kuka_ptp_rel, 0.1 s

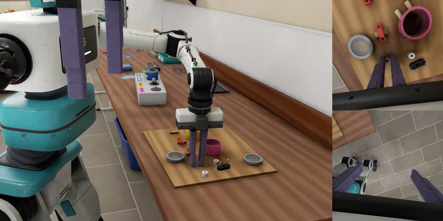R joints -9 128 37 95 -49 107 -153, 357 -362 392, 0 0 -100, 0 -100 0, 128. L joints 83 24 -95 94 83 -82 1, 459 78 21, 0 0 -100, 93 36 0, 15. Torso joints 361. Base. Camera 574 -839 531, -21 91 -35, 97 23 1

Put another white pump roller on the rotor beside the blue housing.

L: PTP_REL {A1 0.57, A2 0.12, A3 0.46, A4 0.32, A5 0.52, A6 -0.68, A7 0.08}
L: GRIP(0.4)
